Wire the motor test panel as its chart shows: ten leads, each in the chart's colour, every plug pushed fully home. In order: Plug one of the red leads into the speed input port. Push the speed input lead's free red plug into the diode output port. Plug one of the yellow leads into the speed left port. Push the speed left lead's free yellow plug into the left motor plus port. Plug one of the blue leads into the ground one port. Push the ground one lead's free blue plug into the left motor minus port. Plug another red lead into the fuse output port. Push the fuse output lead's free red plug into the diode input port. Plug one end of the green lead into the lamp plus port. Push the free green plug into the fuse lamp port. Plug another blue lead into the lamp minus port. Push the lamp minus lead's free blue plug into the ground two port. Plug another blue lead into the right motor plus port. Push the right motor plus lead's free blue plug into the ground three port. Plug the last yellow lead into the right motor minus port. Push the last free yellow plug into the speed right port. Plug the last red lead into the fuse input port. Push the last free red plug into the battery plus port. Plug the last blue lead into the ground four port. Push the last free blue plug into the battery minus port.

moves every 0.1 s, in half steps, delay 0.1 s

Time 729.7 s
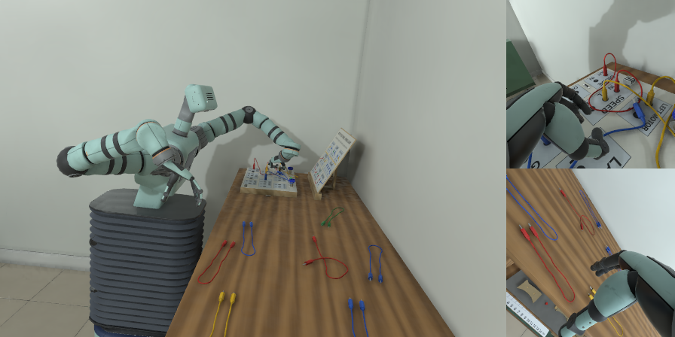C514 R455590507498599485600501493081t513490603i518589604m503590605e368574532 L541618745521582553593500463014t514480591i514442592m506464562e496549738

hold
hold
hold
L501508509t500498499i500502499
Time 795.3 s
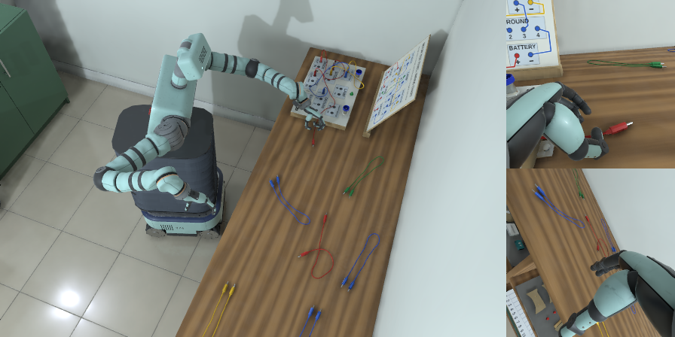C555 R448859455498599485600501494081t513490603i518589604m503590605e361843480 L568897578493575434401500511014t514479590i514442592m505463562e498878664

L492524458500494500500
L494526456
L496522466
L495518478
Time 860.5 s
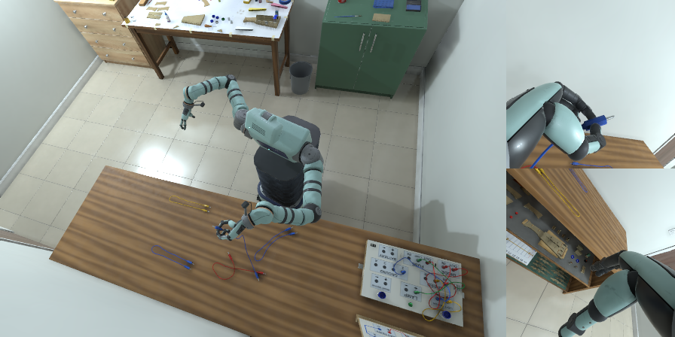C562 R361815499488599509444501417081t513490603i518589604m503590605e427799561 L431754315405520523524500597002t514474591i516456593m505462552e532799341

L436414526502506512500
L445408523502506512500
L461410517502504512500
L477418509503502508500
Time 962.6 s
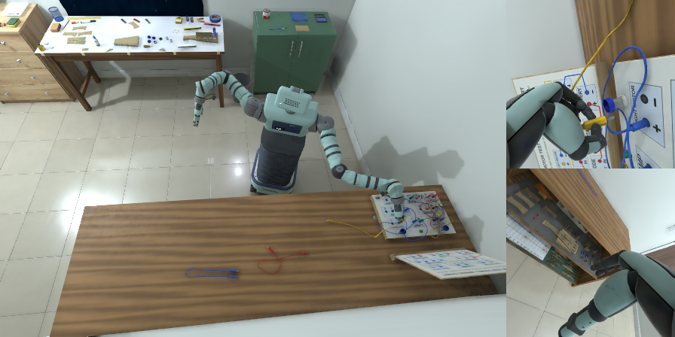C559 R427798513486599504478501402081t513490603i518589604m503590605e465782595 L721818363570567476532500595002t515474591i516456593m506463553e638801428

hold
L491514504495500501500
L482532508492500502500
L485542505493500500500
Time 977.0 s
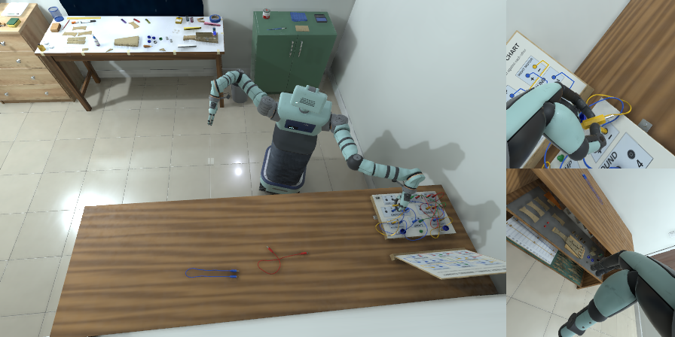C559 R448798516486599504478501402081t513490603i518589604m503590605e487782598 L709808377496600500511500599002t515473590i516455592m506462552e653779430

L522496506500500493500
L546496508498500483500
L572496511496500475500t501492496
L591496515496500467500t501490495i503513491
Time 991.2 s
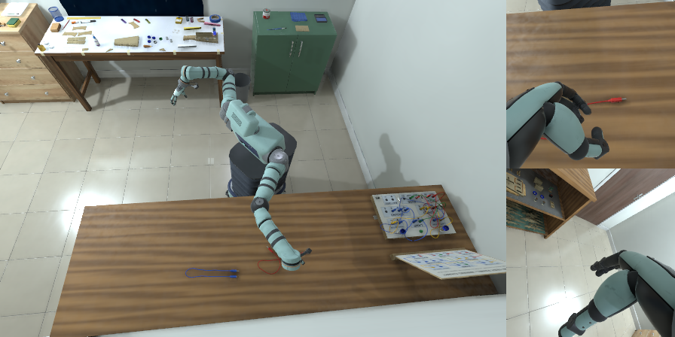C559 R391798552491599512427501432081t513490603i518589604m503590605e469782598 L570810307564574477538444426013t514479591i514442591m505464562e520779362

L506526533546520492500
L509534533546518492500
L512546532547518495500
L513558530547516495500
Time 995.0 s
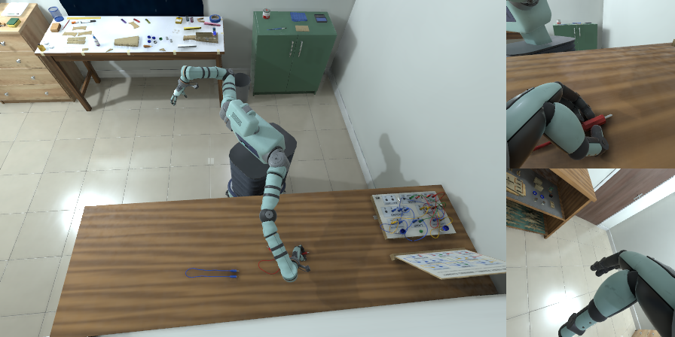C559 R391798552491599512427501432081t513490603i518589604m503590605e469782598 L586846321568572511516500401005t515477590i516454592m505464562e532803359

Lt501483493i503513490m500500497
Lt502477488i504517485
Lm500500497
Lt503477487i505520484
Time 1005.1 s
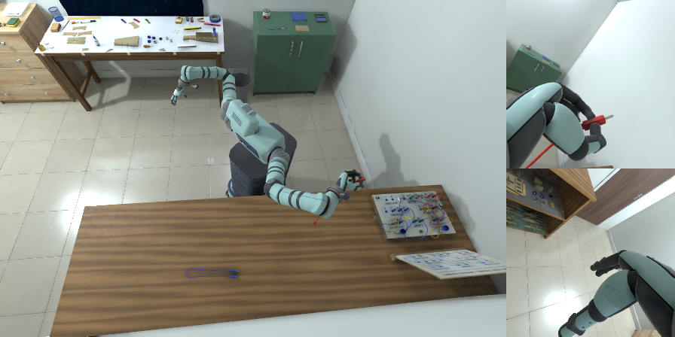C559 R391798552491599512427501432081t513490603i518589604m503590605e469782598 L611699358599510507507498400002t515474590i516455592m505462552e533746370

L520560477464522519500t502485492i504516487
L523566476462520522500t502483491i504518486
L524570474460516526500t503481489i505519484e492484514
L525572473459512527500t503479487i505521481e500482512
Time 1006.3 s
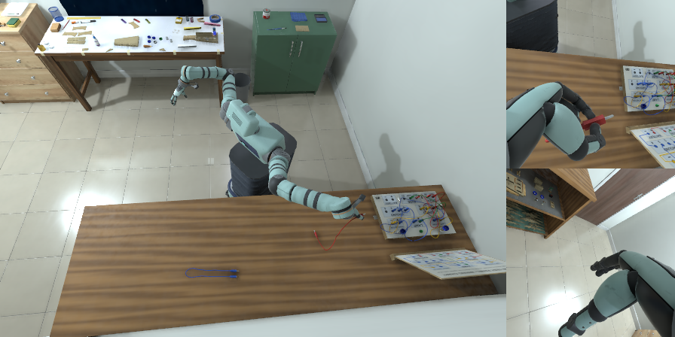C559 R391798552491599512427501432081t513490603i518589604m503590605e469782598 L624747338583547469519424437002t514473590i516455592m505462553e539741372

L506516497491496508500t503481488i505520483
Lt503485491i504516487m500500499
Lt502489495i503513491
L502496501t502491495i503511492
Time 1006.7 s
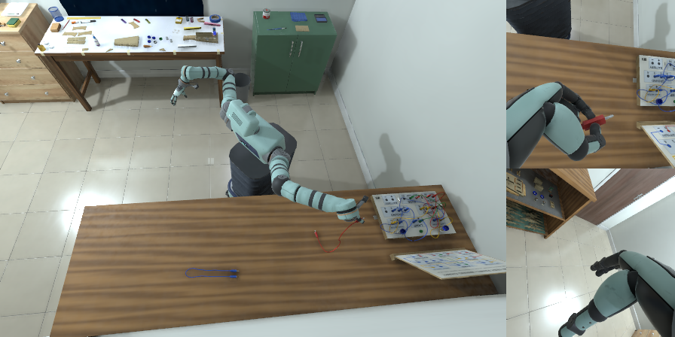C559 R391798552491599512427501432081t513490603i518589604m503590605e469782598 L626752336580550468527421445002t514473590i516455592m505462552e542741372

hold
Lm500500501
hold
hold
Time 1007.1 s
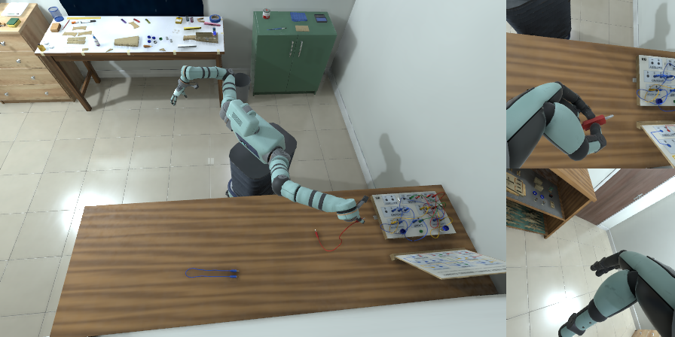C559 R391798552491599512427501432081t513490603i518589604m503590605e469782598 L626752336580550468527421445002t515474590i516455592m505462552e542741372

B500500501
B499503511
B497507528
B494511544
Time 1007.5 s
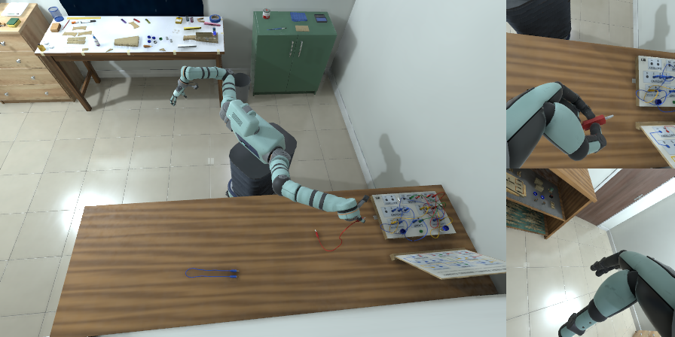C559 R391798550491599511428501431081t513490603i518589604m503590605e468782597 L628751337581550469528421445002t515474590i516455592m505462553e544741372

B492514555
B492516561
B492516560
B493514553
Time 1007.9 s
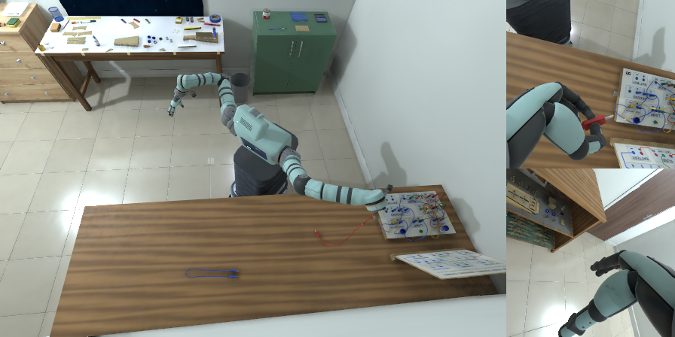C559 R391798525489599510440501420081t513490603i518589604m503590605e459782584 L659752353585550482536421450002t515474590i516455592m505462553e570741374

B495510540
B497506523
B499503511
B499504516
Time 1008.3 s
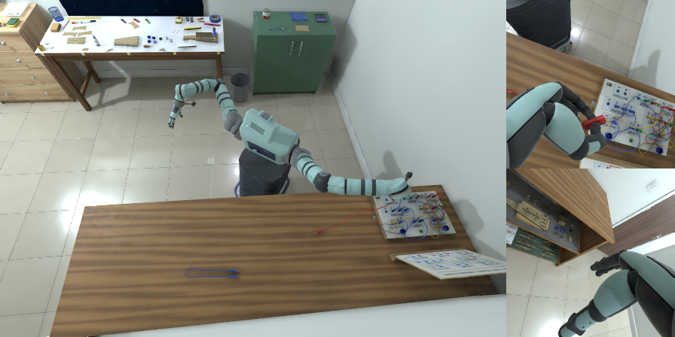C559 R393798506487599509450501413081t513490603i518589604m503590605e453782573 L681752368586551493543421455002t515474590i516455592m505462553e590741378

B499509532
Lt501491496 B498514547
B497516557
B497517561
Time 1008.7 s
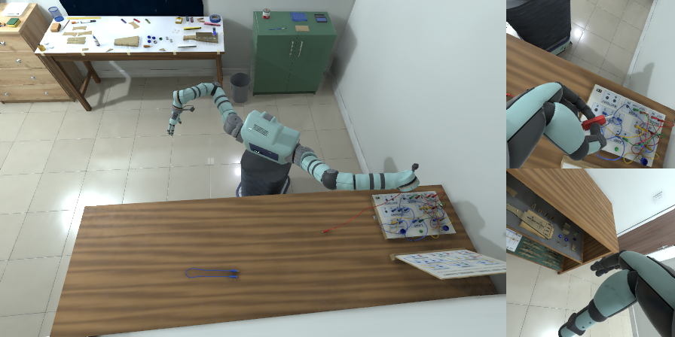C559 R395799491487599507459501409081t513490603i518589604m503590605e450782563 L694751381587550501546421459002t515474590i516455592m505462553e604741382

B497517559
B497514551
B498510537
B499505519
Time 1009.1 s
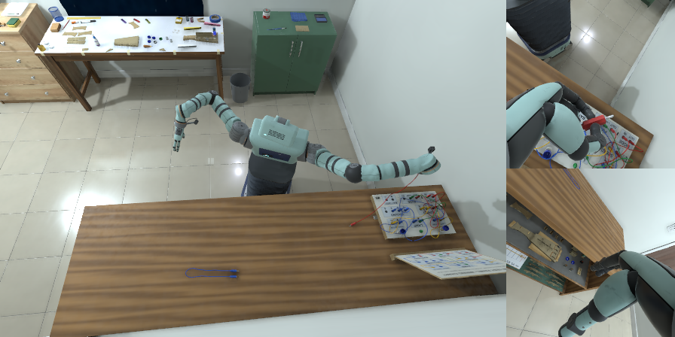C559 R406798462486599505476501403081t513490603i518589604m503590605e446782543 L720752407585550517553421468003t515474590i516455592m505462553e629741392

hold
hold
hold
hold
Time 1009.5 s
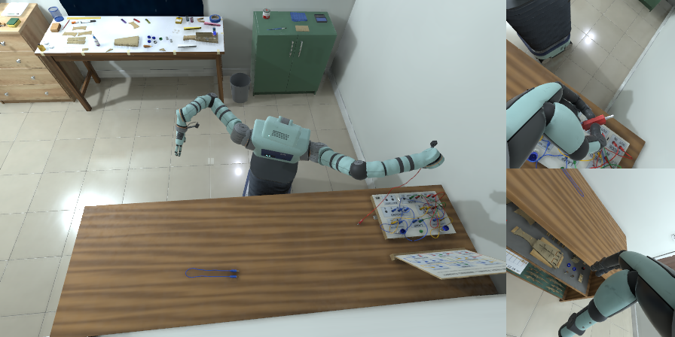C559 R408798457486599504479501402081t513490603i518589604m503590605e445782539 L723752413584550519554421470003t515474590i516455592m505462553e634741395

hold
hold
hold
hold
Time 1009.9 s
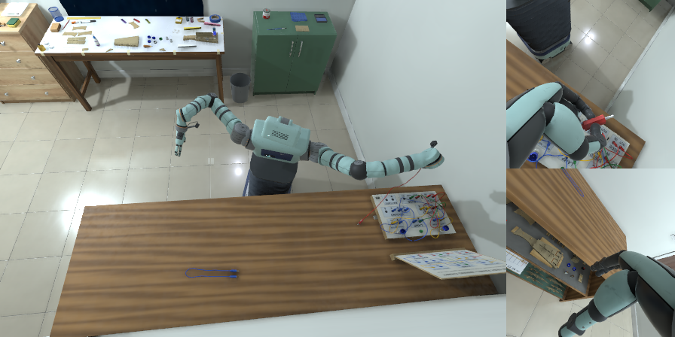C559 R408798457486599504479501402081t513490603i518589604m503590605e445782539 L724752413584550519554421470003t515474590i516455592m505462553e634741395

hold
L507512500490496501500
L516530496477490503500
L526548494467486506500
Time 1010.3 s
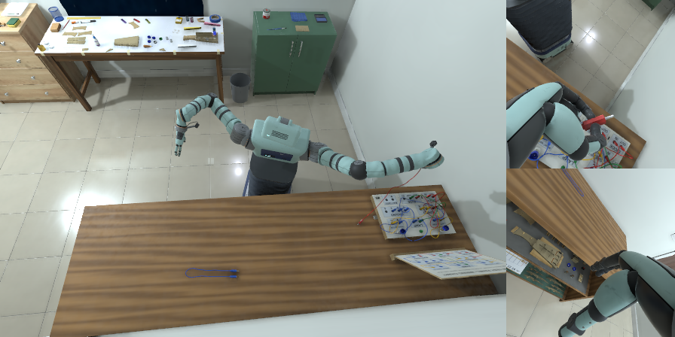C559 R407798457486599504479501402081t513490603i518589604m503590605e445782540 L724753412584551519554421473003t515474590i516455592m505462553e635741395

L533562491458482508500
L534566489454478508500t501488494i503513491
L532568488452476507500t501486493i503515490
L531566490454474508500t502484491i504516487
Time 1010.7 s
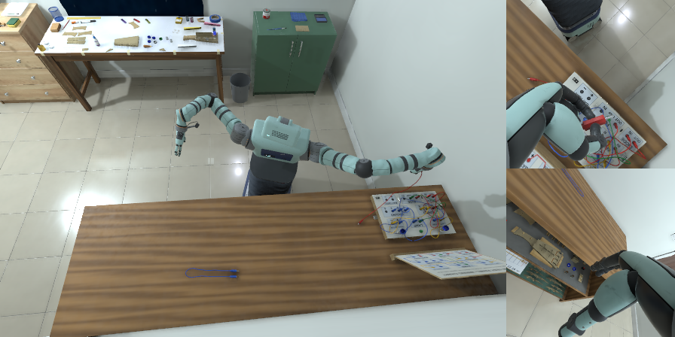C559 R408798458486599504479501402081t513490603i518589604m503590605e445782540 L730767410579560514560420505002t515474590i516455592m505462553e642743399

L531564490454474508500t502482489i504518485
L531566490452474507500t503480487i505520483
L529566489452474507500t503479487i505520482
L528564491455476506500
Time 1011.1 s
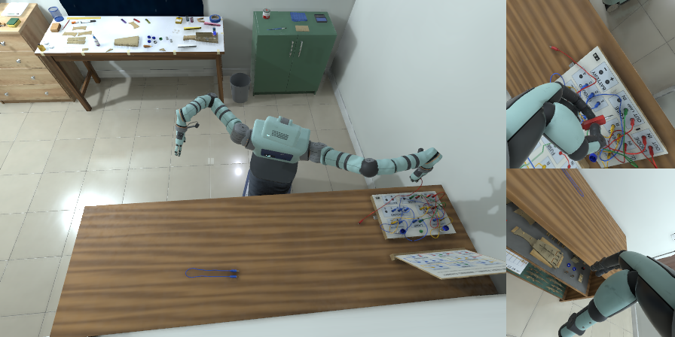C559 R408798457486599504479501402081t513490603i518589604m503590605e445782539 L737782407573569507559433544002t515473590i516455592m505462553e651747402

L528564491453476505500
L527564490453474505500
L526564492453476505500
L525564493451478504500
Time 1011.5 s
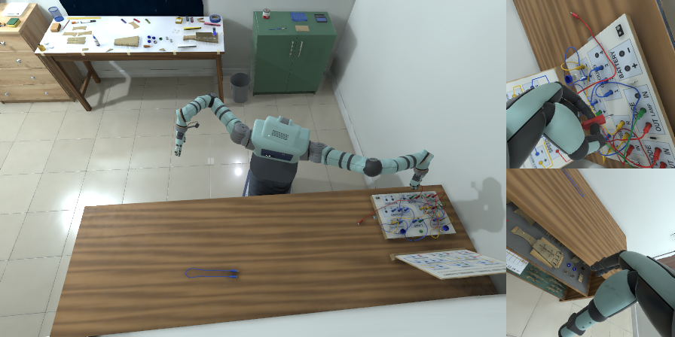C559 R408798457486599504479501402081t513490603i518589604m503590605e445782539 L743798404569573496550457575002t515473590i516455592m505462553e657751405

L522560494451478502500
L516554496456482500500
L512546495463486500500
L508534498475490499500
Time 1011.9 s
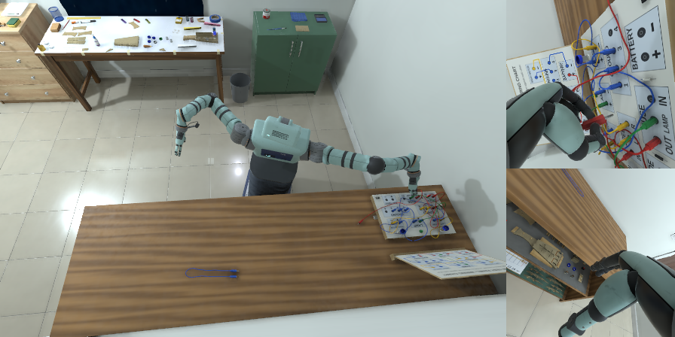C559 R408798458486599504479501402081t513490603i518589604m503590605e445782539 L748811401569570481537488592002t515473590i516455592m505462553e663755411

L504524500486496501500
L500512500t502483490i504518486
L499502502t502487493i503515490m500500499
Lt501491495i502511493
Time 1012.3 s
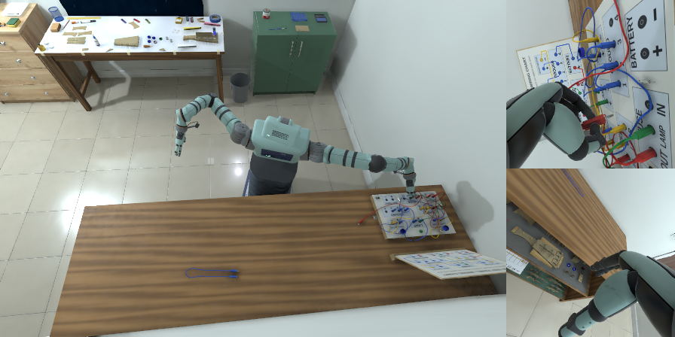C559 R408798457486599504479501402081t513490603i518589604m503590605e445782539 L750818400569568475533500594002t515473590i516455592m505462553e666757414

hold
hold
hold
L501496503
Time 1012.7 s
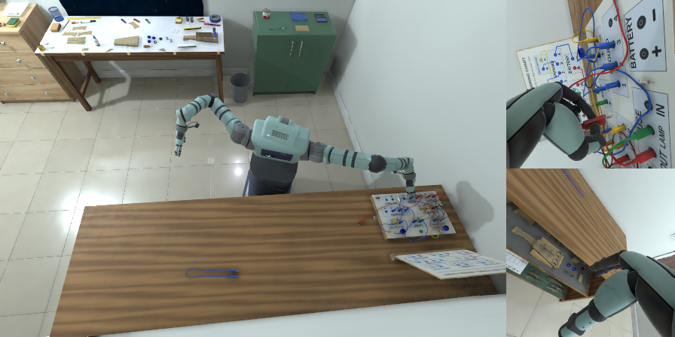C559 R408798457486599504479501402081t513490603i518589604m503590605e445782539 L750818400569568475533500594002t514474590i516455592m505462552e666757414

hold
hold
hold
L496524500493498500500
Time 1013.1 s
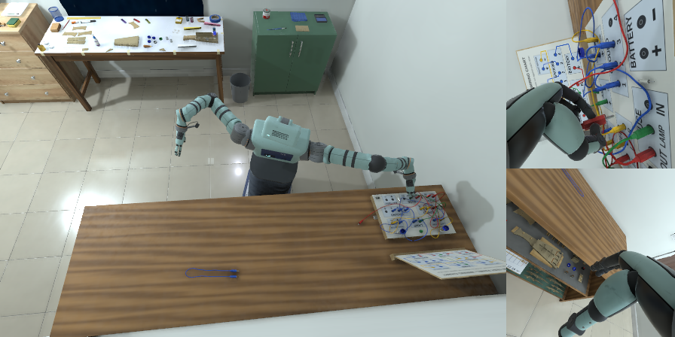C559 R408798457486599504479501402081t513490603i518589604m503590605e445782539 L750818400569568476533500594002t514474590i516455592m505462552e666757414

L493550496487498502500
L496552495492500502500
L498542496t502488494i502513491m500500501
L497526498t503486493i503515489
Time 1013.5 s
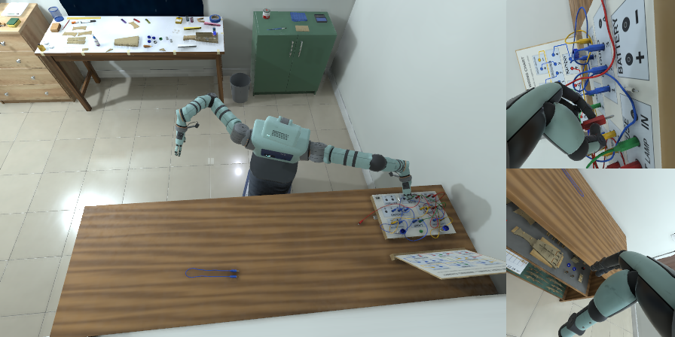C559 R408798457486599504479501402081t513490603i518589604m503590605e445782539 L749827399569567472532506594002t514474590i516455592m505462552e669759418

L498514503t503484491i503517487
L498508512t502488494i503513491
L499502522t501491495i502511493
L501498526
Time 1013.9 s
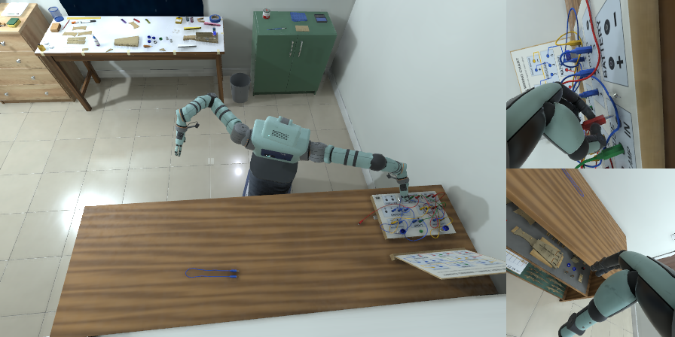C559 R408798457486599504479501402081t513490603i518589604m503590605e445782539 L748832400569567472533506594002t515474590i516455592m505462552e670761419

L504496525
L506496526
L507496525
L504492509
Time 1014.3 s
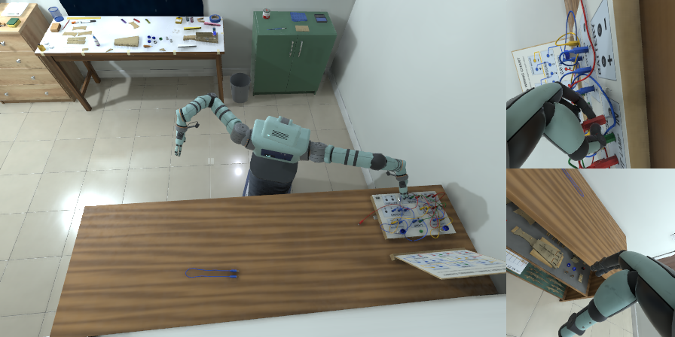C559 R408798457486599504479501402081t513490603i518589604m503590605e445782539 L749832405569567472533506594002t515474590i517455592m505462553e672762421

L500486493
L497480482
L493478480
L495484488
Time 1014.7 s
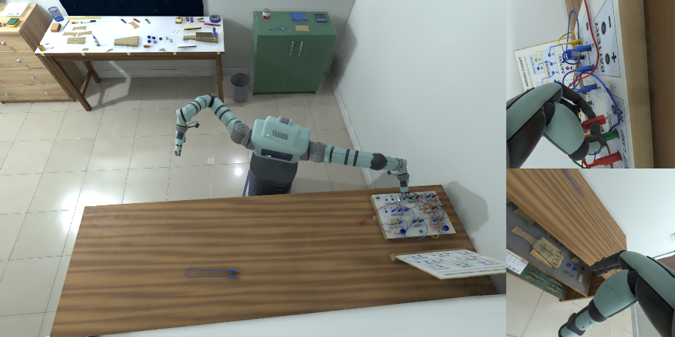C559 R408798457486599504479501402081t513490603i518589604m503590605e445782539 L750829404569567472533506594002t515474590i517455592m505462553e671761420

hold
hold
hold
L498504503
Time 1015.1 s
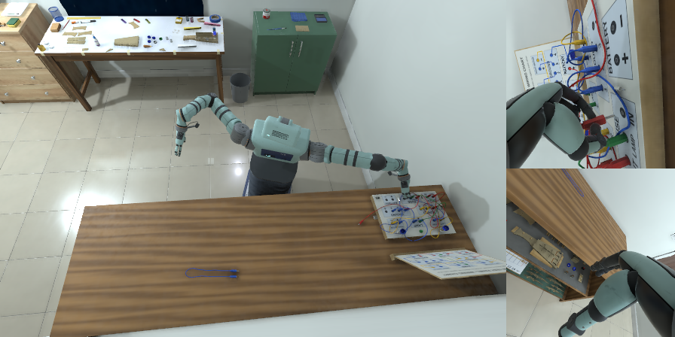C559 R408798457486599504479501402081t513490603i518589604m503590605e445782539 L749828403569567472533506594002t515474590i517455592m505462553e670760419

L497510505503500499500
L498510503
L500508500
L504506498
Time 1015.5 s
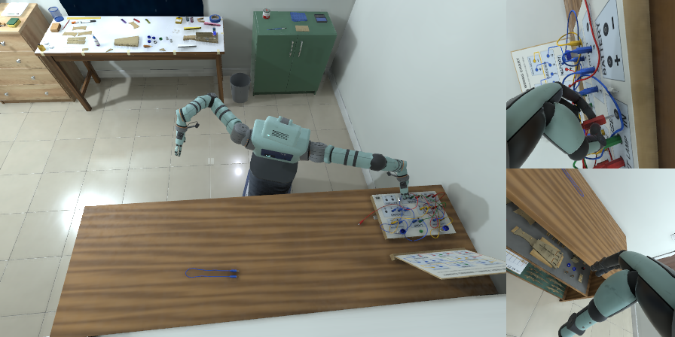C559 R408798457486599504479501402081t513490603i518589604m503590605e445782539 L749830403569567473533504594002t515474590i517455592m505462553e670761419

L506504494
L505504491
L504506493
L503504499t502491495
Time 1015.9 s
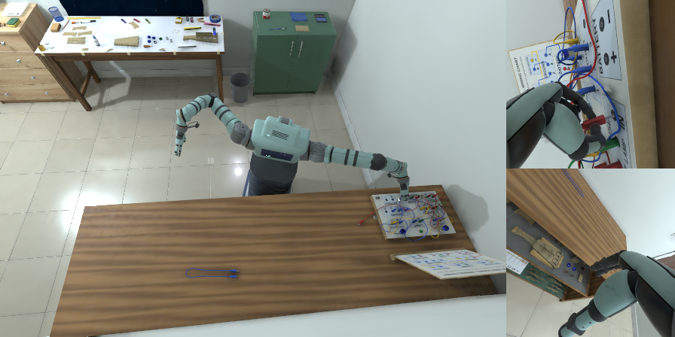C559 R408798457486599504479501402081t513490603i518589604m503590605e445782539 L750832401569567473533504594002t515474590i517455592m505462553e671762420

L498502503
L497504505
L497504505t502488494i502513490
Lt503486493i503515488
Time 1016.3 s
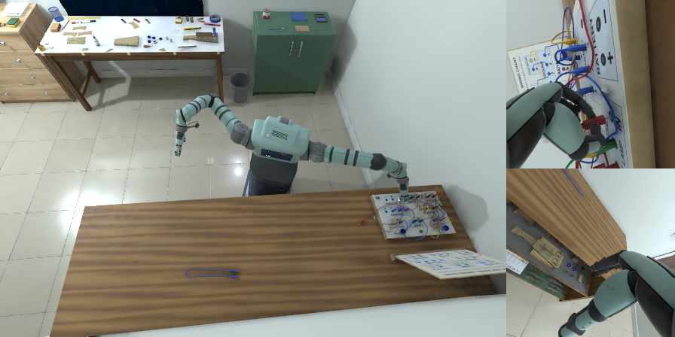C559 R408798458486599504479501402081t513490603i518589604m503590605e445782539 L750833401569567473533504594002t515474590i516455592m505462553e672762421

Lt503484492i504517487
Lt503482490i504518485
Lt503480488i505520483
Lt503479487i505521482
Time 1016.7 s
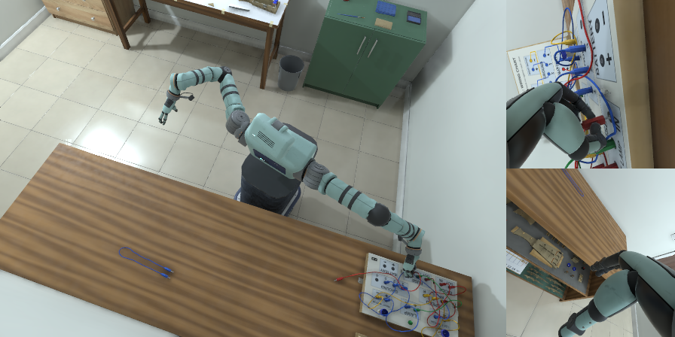C562 R412798477488599509444501417081t513490603i518589604m503590605e477782539 L708834297554567449565504576002t515473590i516455592m505462553e643763344

hold
hold
L501506504
L501512504
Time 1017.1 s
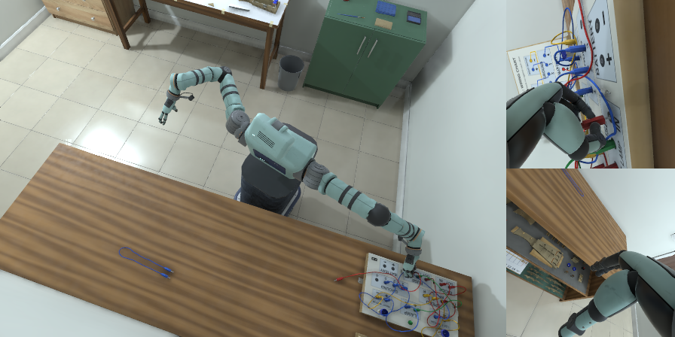C562 R412798477488599509444501417081t513490603i518589604m503590605e477782539 L708834297554567449565504576002t515473590i516455592m505462553e643763344

L504514503
L506516503
L506520503
L508522503
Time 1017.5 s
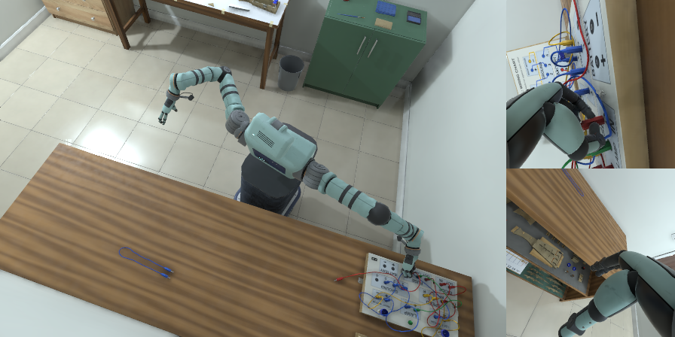C562 R411799477489599509444501417081t513490603i518589604m503590605e477782539 L708836298554567449566504575002t514473590i516454593m505462553e644764345

L507518505
L509520505
L508520503
L506520501
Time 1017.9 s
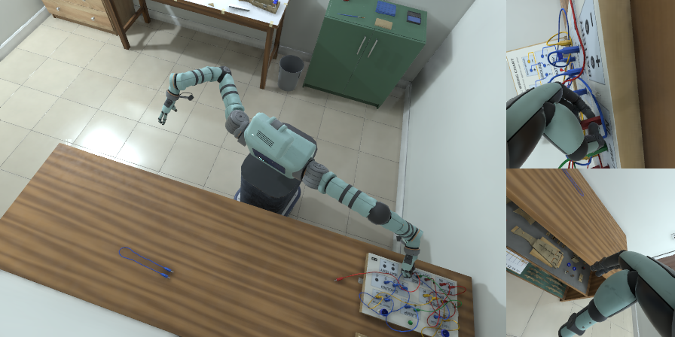C562 R411799477489599509444501417081t513490603i518589604m503590605e477782539 L708837298554567449566505575001t513472589i515454593m505462553e645765346

L506516501
L506510503
hold
hold
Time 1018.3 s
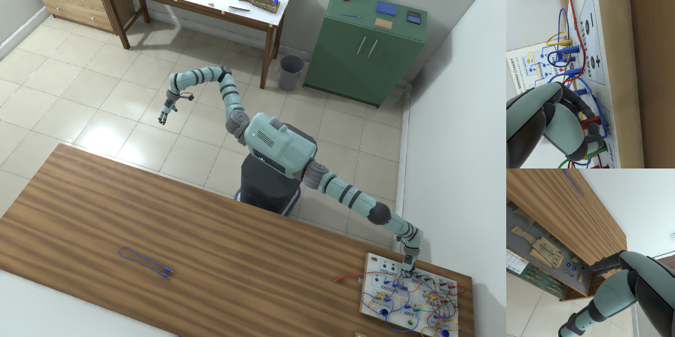C562 R411799477489599509444501417081t513490603i518589604m503590605e477782539 L708837298554567449565505575001t513472589i515454593m505462553e645765346

L506510503
hold
Lt503485492i504518487
L506506503t501494497i501507496
L506504503t500501500i500500501
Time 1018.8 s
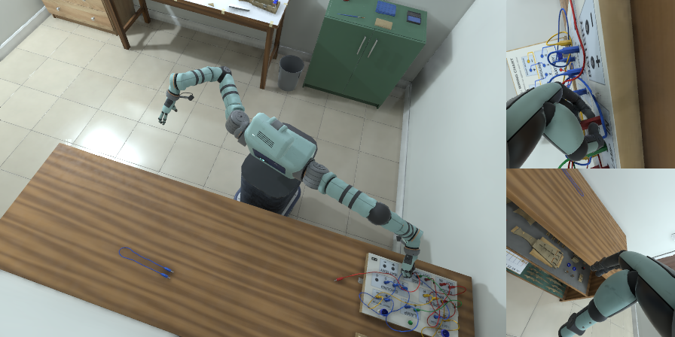C562 R411799477489599509444501417081t513490603i518589604m503590605e477782539 L708837298554567449565505575001t513472589i515454593m505462553e645764346

Lt500502500i500499500
L504504503t500503500i500499500
Lt500503500i500499499
L502496502t500505500i499494499m500501501
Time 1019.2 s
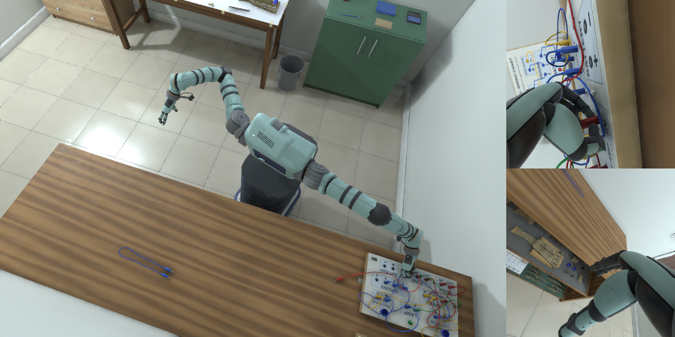C562 R412798477488599509444501417081t513490603i518589604m503590605e477782539 L709837298554567449565504576005t513474589i515451593m505462553e645764346

L495476507t500507501i499489498m500500502
L488452511t501504501i499489498m500502506
L478424515500500498500t501501501i499495499m500501507e455458478
L465402517502500500500i500501500m500501506e437448473
